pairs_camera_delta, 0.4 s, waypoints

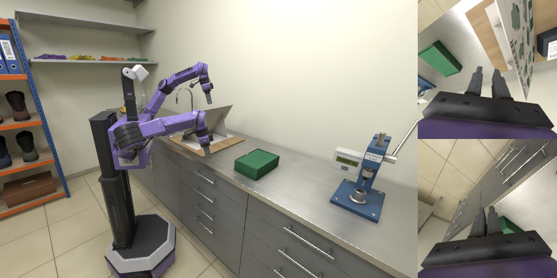R -3 86 975, 24 89 39, -13 -37 92, 9. L 4 -247 1234, 24 89 40, -13 -37 92, 24. Base. Camera 579, 2 -93 -37

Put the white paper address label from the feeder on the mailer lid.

R: position x=+0 y=+0 z=+0 grip=-1 | L: position x=-22 y=-19 z=+141 rotation rx=-20.7 ry=-6.7 rz=-5.6 | base forward=+0 left=+0 turn_left=+0.0
